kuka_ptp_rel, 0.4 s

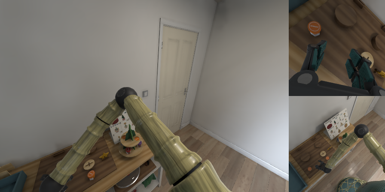R joints 106 -2 54 110 -128 -56 -81, 639 237 125, 54 20 -82, 51 -85 13, 62. Torso joints 805. Camera 132 -44 828, 81 -43 -40, -47 -88 0

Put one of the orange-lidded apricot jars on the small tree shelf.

PTP_REL {A1 -4.33, A2 -3.82, A3 2.65, A4 -6.44, A5 -1.94, A6 1.99, A7 2.45}
